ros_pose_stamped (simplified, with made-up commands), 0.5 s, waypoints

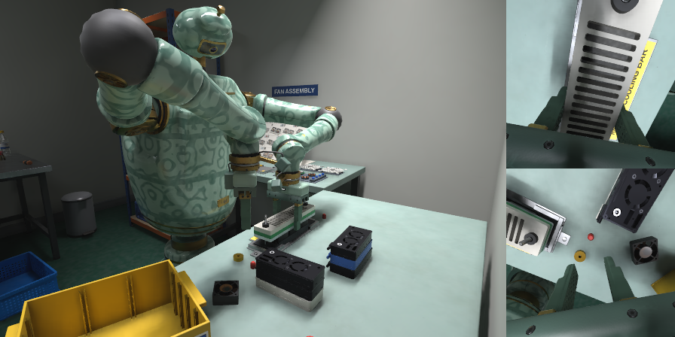R 341 -163 920, 0 0 -100, 51 -86 0, 37. L 356 32 842, 0 -1 -100, -99 16 0, 56. Base. Camera 671 -682 1179, -50 84 -22, 86 51 -1
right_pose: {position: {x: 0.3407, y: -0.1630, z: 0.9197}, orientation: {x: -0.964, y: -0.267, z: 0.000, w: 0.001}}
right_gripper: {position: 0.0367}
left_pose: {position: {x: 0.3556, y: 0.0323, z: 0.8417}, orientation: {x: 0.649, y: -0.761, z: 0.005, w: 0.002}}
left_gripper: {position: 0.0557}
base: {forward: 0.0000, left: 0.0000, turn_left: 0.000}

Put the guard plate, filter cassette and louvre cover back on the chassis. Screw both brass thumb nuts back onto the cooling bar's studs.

right_pose: {position: {x: 0.3362, y: -0.1615, z: 0.9157}, orientation: {x: -0.964, y: -0.267, z: 0.000, w: 0.001}}
left_pose: {position: {x: 0.3554, y: 0.0331, z: 0.8452}, orientation: {x: 0.649, y: -0.761, z: 0.005, w: 0.002}}
left_gripper: {position: 0.0754}
base: {forward: 0.0002, left: -0.0002, turn_left: 0.000}
